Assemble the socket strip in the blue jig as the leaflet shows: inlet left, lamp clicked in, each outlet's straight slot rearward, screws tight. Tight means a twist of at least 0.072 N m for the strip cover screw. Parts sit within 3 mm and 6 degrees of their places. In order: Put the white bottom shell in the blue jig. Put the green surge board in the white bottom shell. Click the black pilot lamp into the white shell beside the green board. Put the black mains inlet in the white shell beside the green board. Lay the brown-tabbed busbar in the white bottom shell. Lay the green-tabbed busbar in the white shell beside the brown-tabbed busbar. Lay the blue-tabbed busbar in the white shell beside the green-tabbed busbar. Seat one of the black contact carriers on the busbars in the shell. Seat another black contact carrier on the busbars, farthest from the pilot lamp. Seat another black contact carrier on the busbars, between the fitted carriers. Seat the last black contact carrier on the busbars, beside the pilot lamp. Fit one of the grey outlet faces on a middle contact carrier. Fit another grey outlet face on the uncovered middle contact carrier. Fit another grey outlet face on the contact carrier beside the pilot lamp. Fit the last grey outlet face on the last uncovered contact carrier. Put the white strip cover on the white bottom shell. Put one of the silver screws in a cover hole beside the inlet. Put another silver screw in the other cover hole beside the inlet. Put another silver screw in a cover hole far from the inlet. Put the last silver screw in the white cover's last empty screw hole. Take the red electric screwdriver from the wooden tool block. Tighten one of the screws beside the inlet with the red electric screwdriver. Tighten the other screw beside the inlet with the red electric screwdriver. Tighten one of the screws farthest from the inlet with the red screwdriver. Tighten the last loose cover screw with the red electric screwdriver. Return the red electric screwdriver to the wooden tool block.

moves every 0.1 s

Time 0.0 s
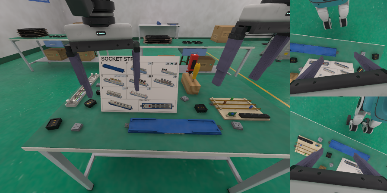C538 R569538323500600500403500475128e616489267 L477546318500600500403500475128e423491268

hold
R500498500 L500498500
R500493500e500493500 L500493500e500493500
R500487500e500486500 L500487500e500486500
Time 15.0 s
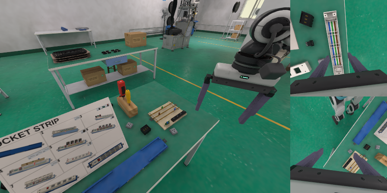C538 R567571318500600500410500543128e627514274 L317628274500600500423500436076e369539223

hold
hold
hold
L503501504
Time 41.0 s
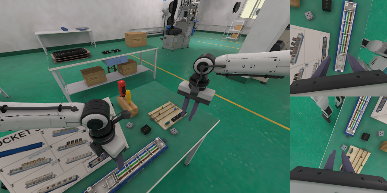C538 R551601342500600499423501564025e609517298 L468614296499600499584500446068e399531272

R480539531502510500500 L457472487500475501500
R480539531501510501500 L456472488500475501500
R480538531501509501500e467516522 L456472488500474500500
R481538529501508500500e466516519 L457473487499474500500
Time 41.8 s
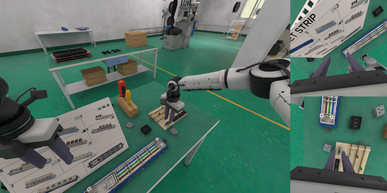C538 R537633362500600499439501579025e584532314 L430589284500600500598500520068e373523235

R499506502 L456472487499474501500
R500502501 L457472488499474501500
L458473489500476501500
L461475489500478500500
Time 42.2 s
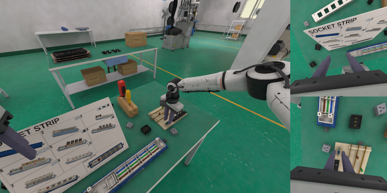C538 R537634362500600500439500579025e583533314 L411576278500600500583500555068e369524218

L470481492499483500500
L481488495499489501500
L491495498499495501500
L497498500
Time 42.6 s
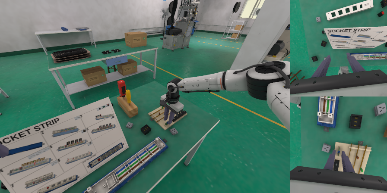C538 R537634362500600500439500579025e583533314 L402571276500600500572500570068e368526213

L500500500500500501500
hold
L500500501
hold
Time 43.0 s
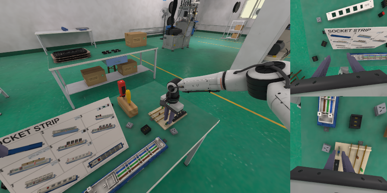C538 R537634362500600500439500579025e583533314 L402570276499600500572501570068e368525213

R500500500499500500500
R499502500498500500500
R499507500
R500510500499500499500
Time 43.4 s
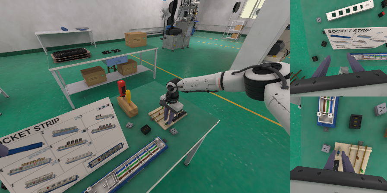C538 R537635362500600498439501579025e582534314 L402570276499600500572501570068e368525213

R501510500
R500508500
R500505500
hold
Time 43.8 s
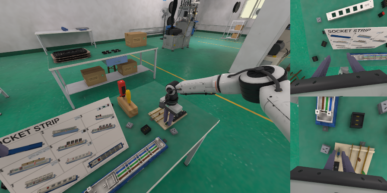C538 R537639362501600498439503579025e581536315 L402570276499600500572501570068e368525213

hold
R500500500500500500475
hold
hold
hold
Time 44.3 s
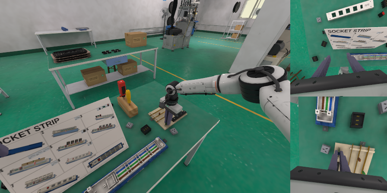C538 R537639362501600498439503579008e581536315 L402570276499600500572501570068e368525213

hold
hold
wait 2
R500497500
R500493500
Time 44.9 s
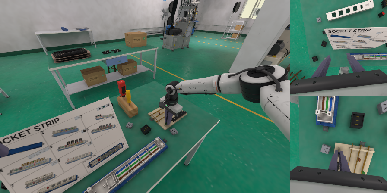C538 R537638362501600498439503579008e581536315 L402570276499600500572501570068e368525213

R500486500
R500480499
R499472498500501500500
R498468493500503500500
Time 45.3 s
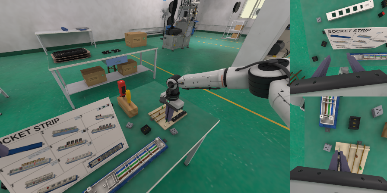C538 R537630362501600498440502580008e583531314 L402570276499600500572501570068e368525213

R495473483500507500500
R493483471500511500500e512481493
R491492461499515500500e514489493
R489497456499517500500e515496493
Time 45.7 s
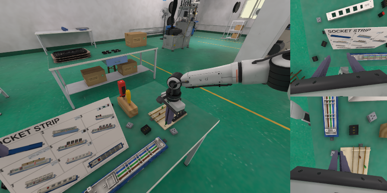C538 R533621348501600499456502590008e589524311 L402571276499600500572501570068e368525213

R488500454500518500500
R488500453500518500500
R488500453500518500500
R488500453500519500500
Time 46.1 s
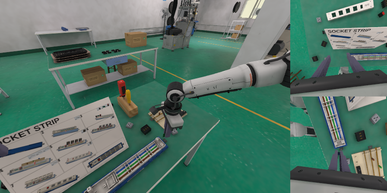C538 R528621327501600500482500598008e593521309 L402570276499600500572501570068e368525213

R488500453499519500500
R488501454499518500500
R489502457500517501500e489495503
R490503462500515501500
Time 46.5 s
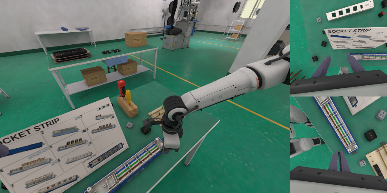C538 R523622308500600500508500600008e590519309 L402571276499600500572501570068e368526213

R494505473500511500500
R496506485499506500500
R498503494499503500500 L500500500
R500501498
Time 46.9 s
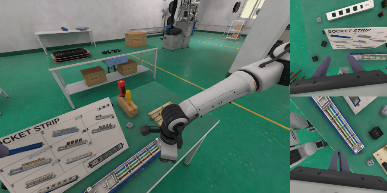C538 R522624301500600499517500599008e587520311 L402571276499600499572501570068e368526213

hold
hold
B500500501
B500500506
B500500515
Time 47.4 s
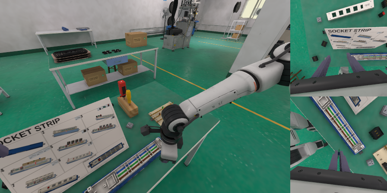C538 R522624301500600499517501599008e587520311 L402571276499600500572501570068e368526212

B500500526
R499500500 L499500499 B500500537
B500500547
R499500500 B500500555
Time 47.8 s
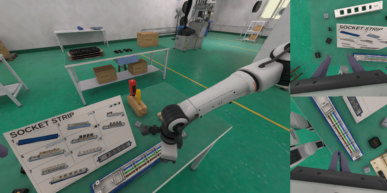C538 R522624301500600499517501599008e587520311 L402571276499600500572501570068e368526213

B500500562
B500500568
L500500499500499500500 B500500573
B500500576
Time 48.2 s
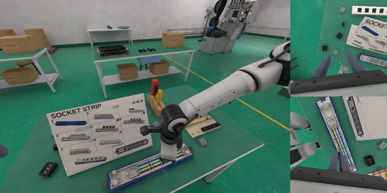C538 R522624301501600499517501599008e587520311 L402571275499600500571501570068e368526213

R499500500 B500500578
B500500578
B500500576
B500500573
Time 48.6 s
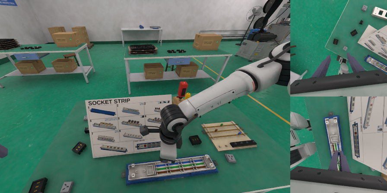C538 R522624301501600499517501599008e586520311 L402571275500600500571500570068e368526212

L500500500 B500500568
B500500562
R501500500 B500500555
B500500546
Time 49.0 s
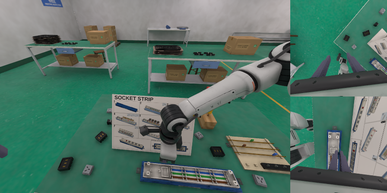C538 R522624301501600499517501599008e586520311 L402571275500600500571500570068e368526212

B500500536
L501500501 B500500526
B500500516
R501500500 L501500501500501500500
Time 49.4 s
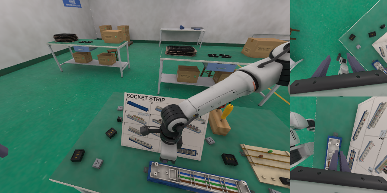C538 R522624301501600499517501599008e587520311 L402571276500600500571500570068e368526213

hold
hold
hold
hold
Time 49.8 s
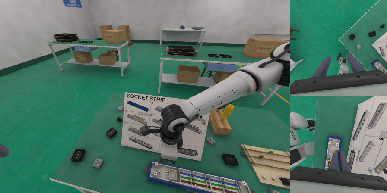C538 R522624301500600499517501599008e587520311 L402571276500600500572500570068e368526213

R500497497
R499495493
R498496487500501500500
R498501483
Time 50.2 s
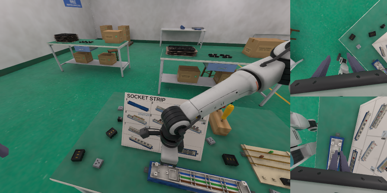C538 R522623298500600499517500598008e586519311 L402571276500600500572500570068e368526213

R499509486500501500500
R499517491
R499521496
R500521499
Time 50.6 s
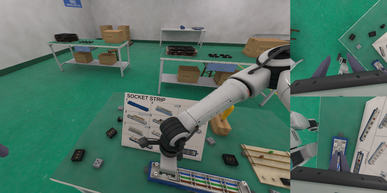C538 R521630294501600499518501598008e583523313 L402571276500600500572500570068e368526213

R500515500
R500510500
Re502506501
hold
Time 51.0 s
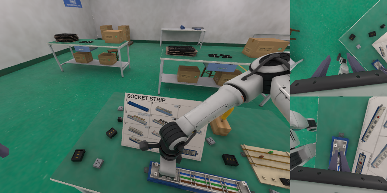C538 R521634294500600499518501598008e582528314 L402571276500600500572500570068e368526213

hold
hold
R500502500501500503500e509507497
R500503500502500505500e517510496
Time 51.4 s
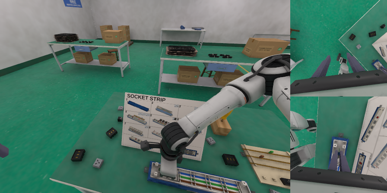C538 R522634294498600500518500598008e584528313 L402571276500600500572500570068e368525213

R500504500501500505500
R500504500501500503500e512511497
R500505500
R500504500500500501500
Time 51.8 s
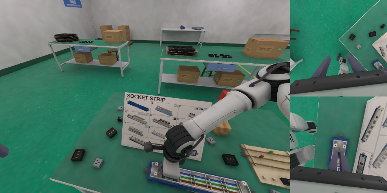C538 R521635294494600502518499598008e589533312 L402571276500600500572500570068e368526213

hold
R500504500
hold
hold
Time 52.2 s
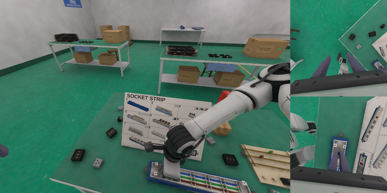C538 R521635294493600502518500598008e590533312 L402571276500600500572500570068e368526213

hold
R501504500
R500504501
R500504501500501499500
R499503501
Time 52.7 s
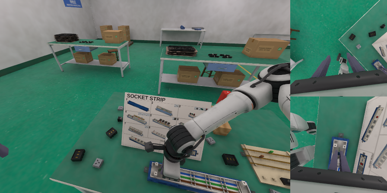C538 R522636294493600502519500598008e590533312 L402571276499600500572500570068e368526213

hold
R499503500
R499503500500499500500
R500503500
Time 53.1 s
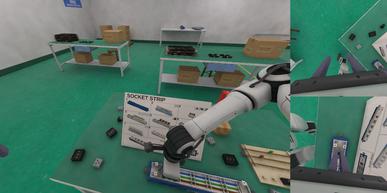C538 R521636294493600502518499598008e590533312 L402571276499600500572500570068e368526213

R500503501
hold
hold
R499503500
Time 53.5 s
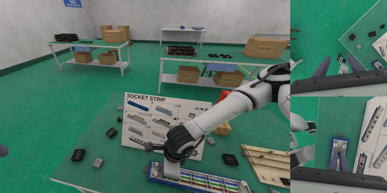C538 R522636294493600502518500598008e590533312 L402571276499600500572500570068e368526213

hold
hold
R500503500
R501503500
R500504501
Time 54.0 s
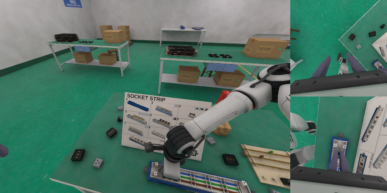C538 R522636294493600502518499598008e590533312 L402571276500600500572500570068e368526213

R500504501500502499500
R499503501
R498503501
R498503500500499500500
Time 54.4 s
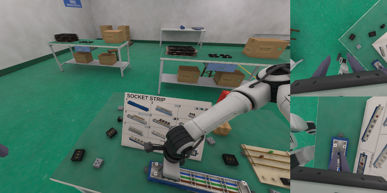C538 R522636294494600502519499598008e589533312 L402571276499600500572500570068e368526213

R499504499500498500500
R500504500
R500503501499500500500
hold
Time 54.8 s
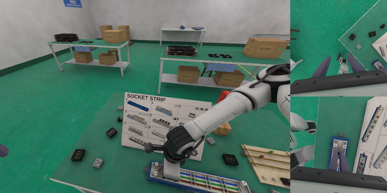C538 R522636294493600502518499598008e590533312 L402571276500600500572500570068e368526213

R499503501
hold
hold
R499501500
R499500500
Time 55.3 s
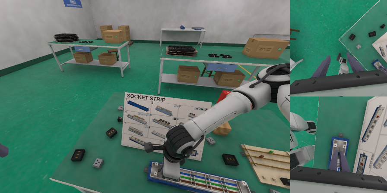C538 R522636294493600502518500598008e590533312 L402571276499600500572500570068e368526213

R499501501
R498502501
R499503501
R499505501500501500500
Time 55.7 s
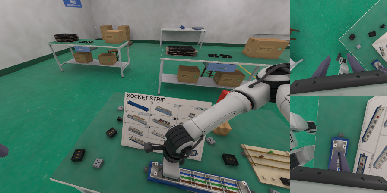C538 R521636294494600502518500598008e589534312 L402571276499600500572500570068e368526213

hold
hold
hold
R498501501
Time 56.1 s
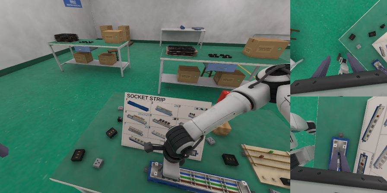C538 R522636294494600502519500598008e589534312 L402571276499600500572500570068e368526213

R498499501
R499497501
R500494500
R500493500
